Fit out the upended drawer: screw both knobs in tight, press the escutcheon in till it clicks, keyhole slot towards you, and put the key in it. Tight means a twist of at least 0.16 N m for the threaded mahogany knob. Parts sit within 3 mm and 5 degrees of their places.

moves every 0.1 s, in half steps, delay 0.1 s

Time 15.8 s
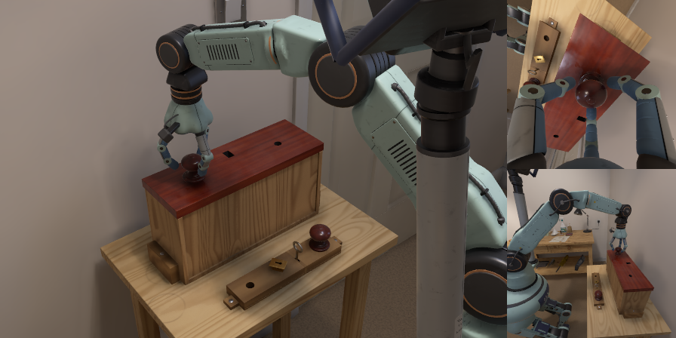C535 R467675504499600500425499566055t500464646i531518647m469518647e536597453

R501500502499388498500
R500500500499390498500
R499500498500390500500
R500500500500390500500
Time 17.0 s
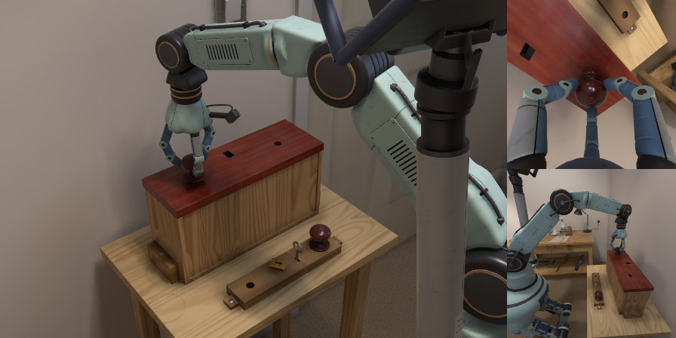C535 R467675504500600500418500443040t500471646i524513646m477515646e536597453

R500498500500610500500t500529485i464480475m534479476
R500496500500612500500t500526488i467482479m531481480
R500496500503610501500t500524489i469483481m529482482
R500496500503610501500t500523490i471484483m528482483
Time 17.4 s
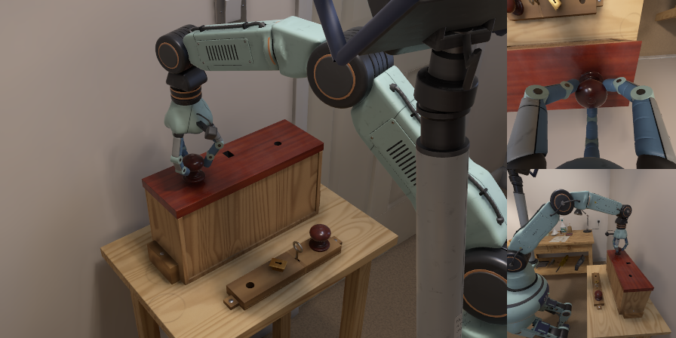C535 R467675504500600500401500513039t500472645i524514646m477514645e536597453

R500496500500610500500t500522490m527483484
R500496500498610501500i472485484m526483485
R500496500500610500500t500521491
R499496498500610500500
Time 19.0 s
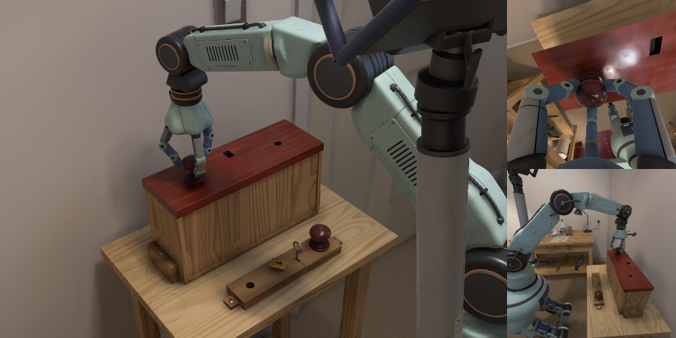C535 R467676504500600500594500465040t500472645i524514646m477514646e536597453

R498496501500522500500
hold
hold
R500500500500500500500
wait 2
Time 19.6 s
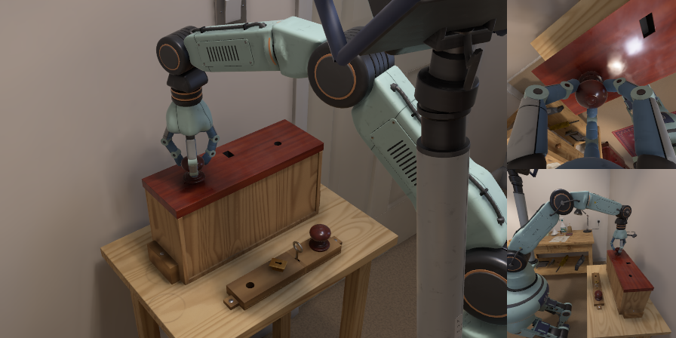C535 R467676504500600500592500461040t500472645i524514646m477514646e536597453

hold
R500500500
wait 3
Rt500520492i475485486m525484486
R500498500500502500500t500510497i487492495m512492495
R500496500500496500500t500499500i500500501m500500501
R498496501500456500500t500498500i502501500m498501500
R498498501500412500500t500496500i503502500m497502500
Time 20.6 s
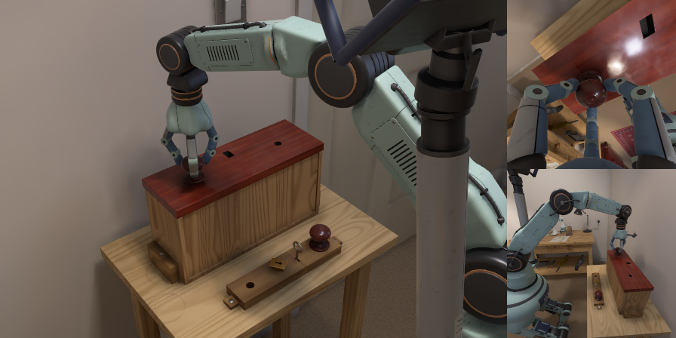C535 R467675504500600500596500474044t500469646i525516647m474515647e536597453

R500500500500392500500i503501499m498502499
R500500500500390500500t500499499
R500500500500390500500t500499500i503501500m498501500
R500500500500390500500t500498500m497501500
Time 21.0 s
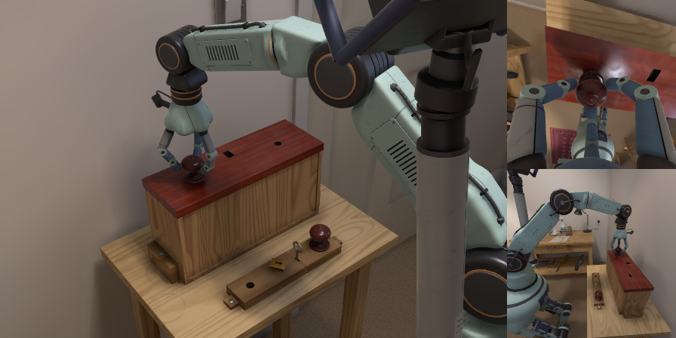C535 R467675504500600500585500552050t500467645i528517646m472517646e536597453

R500500500500390500500t500498501i502501500
R500500500500390500500t500498501m498501501
R500500500500388500500
R500500500500388500500i501500500
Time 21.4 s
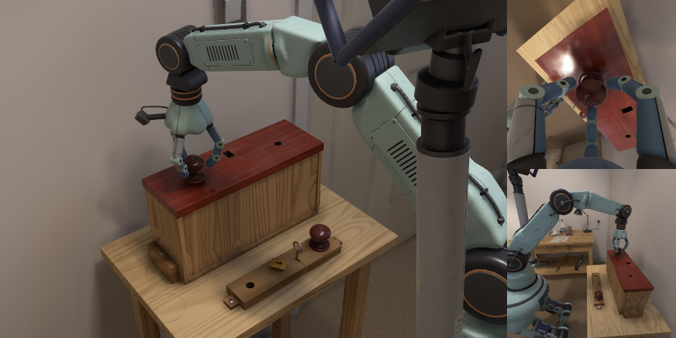C535 R467675504500600500508500600055t500464646i530518646m469518647e536597453

R500500500500390500500
R502500499500390500500
R502500499499390498500
R500500500499390498500
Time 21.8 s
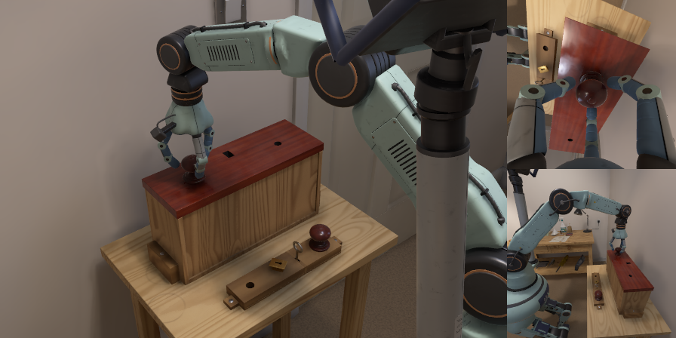C535 R467675504500600500431500573055t500464646i531517646m469518647e536597453

R498500501500390500500
R500500500500390500500
R500500500500388500500
R500500500500390500500
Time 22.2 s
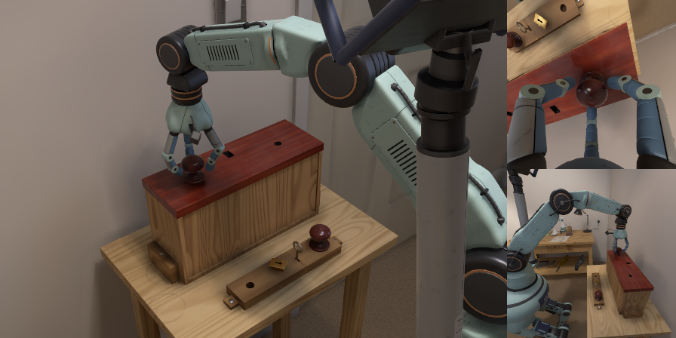C535 R467675504500600500400500498055t500464646i531517646m469518647e536597453

R500500500500390500500
R500500500500390500500t500505500i496498501m505497500
R500500500500390500500
R500500500502398499500t500505500i496498500m505497500
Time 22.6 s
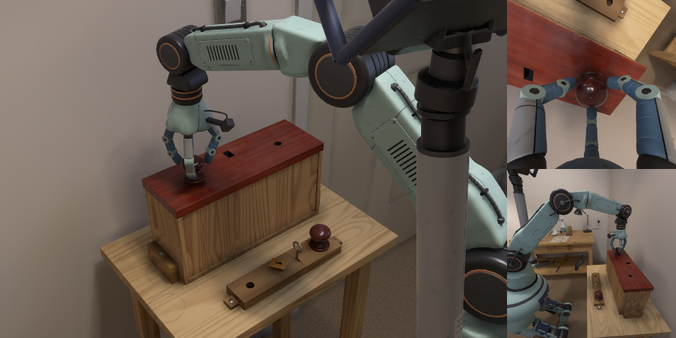C535 R467675504500600500434500425047t500469646i528516647m473516647e536597453

R500500500502434499500t500501500i499499500m501499500
R499500498500484500500t500510497i487493495m513492495
R500500500500542500500t500521492i473485487m527485486
R500500500500586500500t500528486i466481479m534480478
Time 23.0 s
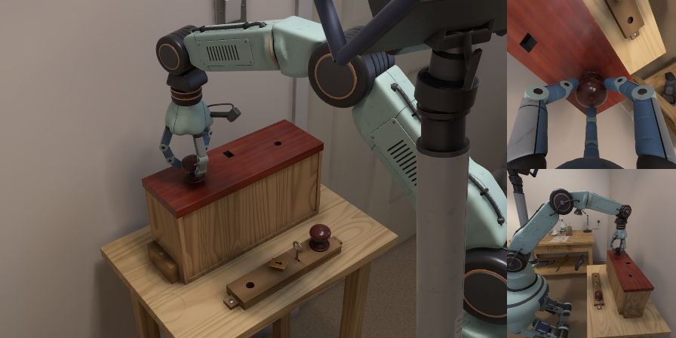C535 R467676504500600500438500421041t500472646i525514646m476514646e536597453

R500498500500606500500t500524488i470483482m530482481
R500498500500610500500t500520491i473486486m526484485
R499496498500610500500t500518492i476487487m524486487
R499496498501612502500t500517493i477488489m522486488
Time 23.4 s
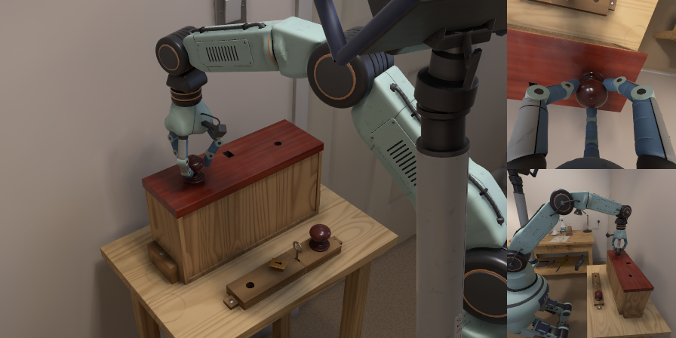C535 R467676504500600500400500502040t500472646i525513646m476514646e536597453

R500498500501610502500t500516494i478489490m521487489
R500496500500610500500
R500496500500610500500
R499498498500610500500
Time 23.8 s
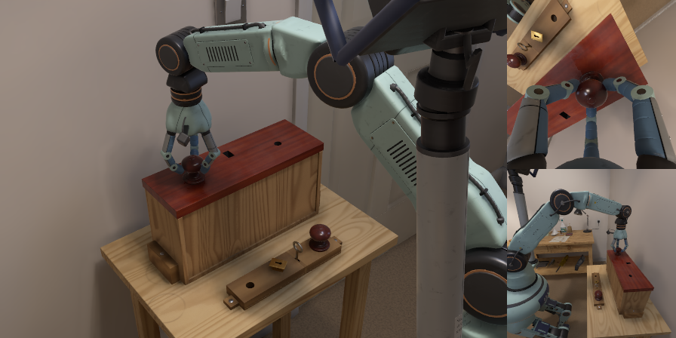C535 R467676504500600500426500568040t500472646i525513646m476513646e536597453

R499498498501610502500i479490491m520489490
R500498500501612502500t500516494i480490491
R500498500500610500500
R500498500500610500500t500515494
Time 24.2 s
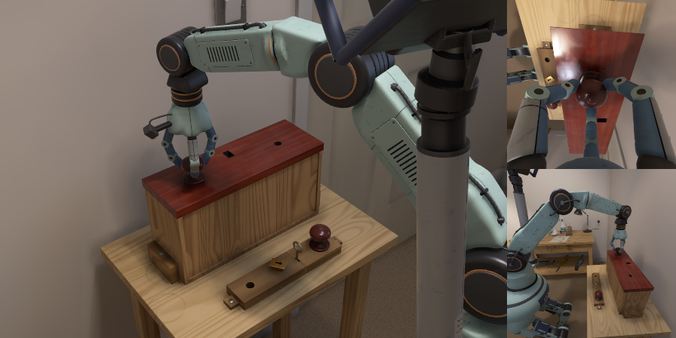C535 R467676504500600500511500599040t500472646i525514646m476514646e536597453

R500498500500610500500m520489491
R499498498500612500500
R500498500500610500500
R500498500500610500500
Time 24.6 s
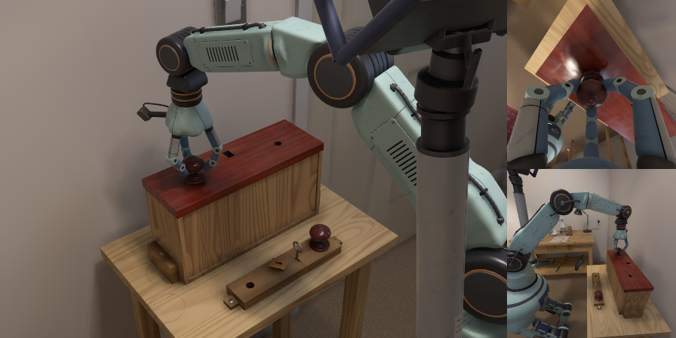C535 R467676504500600500575500567040t500472646i525514646m476514646e536597453

R500498500500610500500
R500498500502610499500
R500498500502610499500
R500498500500602500500
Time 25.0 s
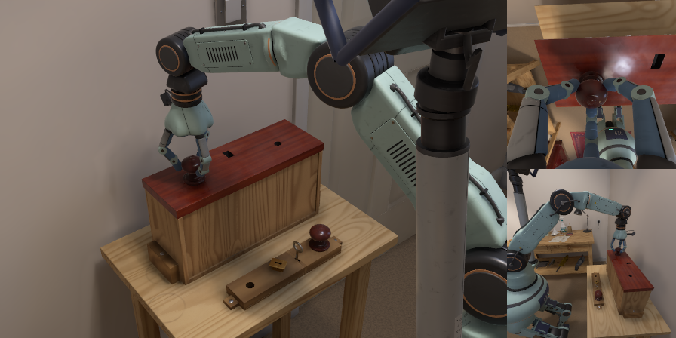C535 R467676504500600500599500490040t500472646i525514646m476514646e536597453

R500498500500564500500
R500496500500524500500i481491492m519488491
hold
hold
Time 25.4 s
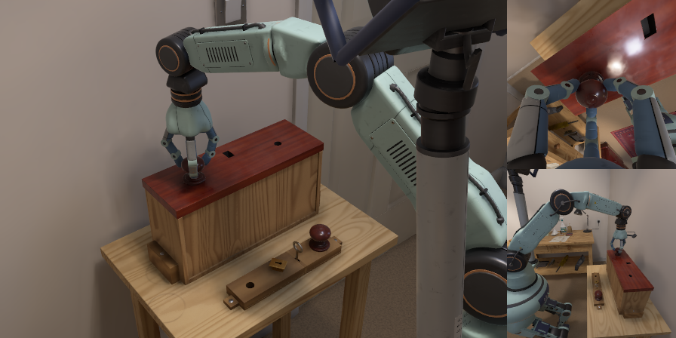C535 R467676504500600500592500462040t500472646i525514646m476514646e536597453

hold
hold
R500494500
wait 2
Rt500507497i490495496m510494496
R500494500500496500500t500499500i500499500m501500500
R500494500500458500500t500498500i502501500m498501500
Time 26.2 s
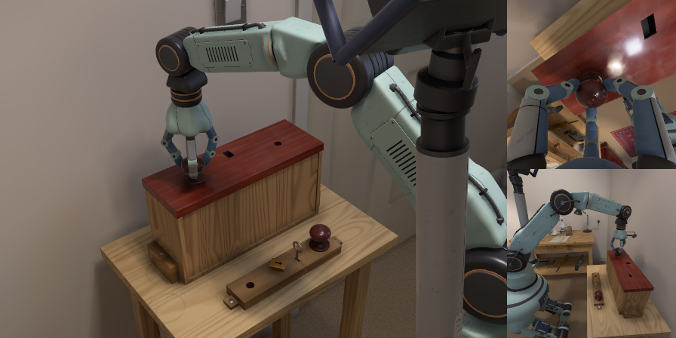C535 R467676504500600500593500463043t500471646i525515646m474514647e536597453

R500496500500414500500t500496500i503502500m497502500
R502498499500392500500t500495500i505503499m495503499
R502500499500390500500t500494501i505503500m496503500
R500500500500392500500t500497500i503501500
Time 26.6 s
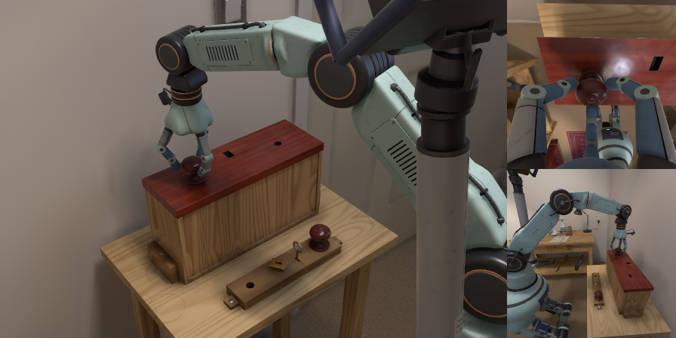C535 R467675504500600500594500535054t500465646i530518646m470517646e536597453

R500500500500392500500t500499500m499501500
R500502500500392500500
R500500500500390500500
R500500500500390500500
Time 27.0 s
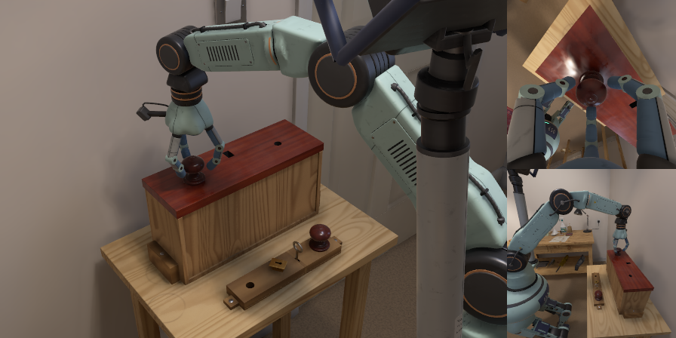C535 R467675504500600501538500592056t500464646i531518646m469518647e536597453

R500500500499392498500
R500500500499390498500
R500500500500390500500
R500500500500392500500
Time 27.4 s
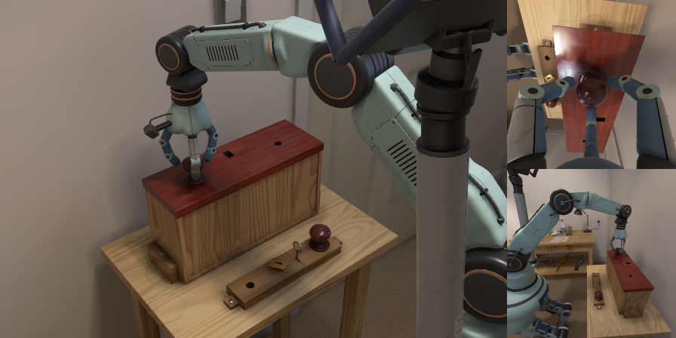C535 R467675504500600500449499586056t500464646i531518646m469518647e536597453

R500500500500390500500
R500500500500390500500
R500500500500390500500
R500500500499392498500
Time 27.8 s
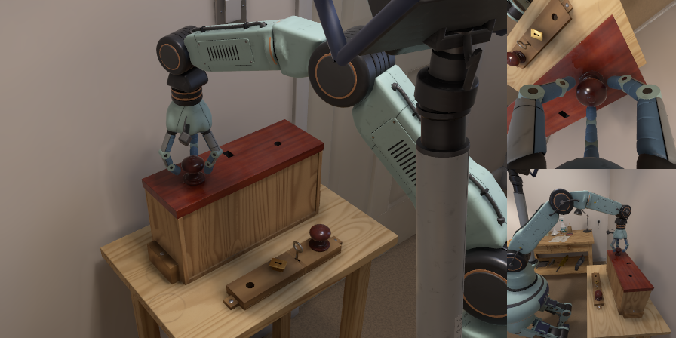C535 R467675504500600500402499520056t500464646i531518646m469518647e536597453

R500500500499392498500
R500500500500392500500
R500500500500390500500
R500500500500390500500
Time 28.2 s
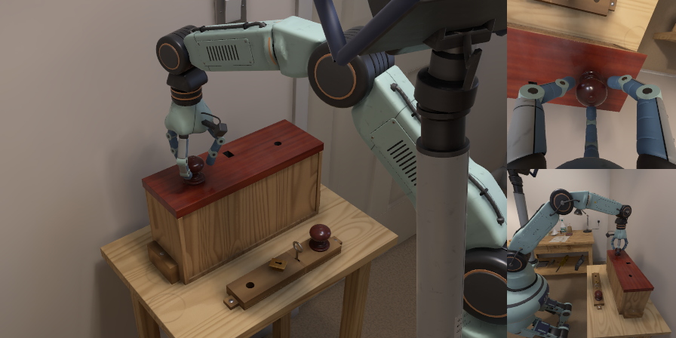C535 R467675504500600500413500450056t500464646i531518646m469518647e536597453

R500500500500392500500
R500500500500392500500
R500500500500390500500t500504500i496498500m504498500
R500500500500392500500
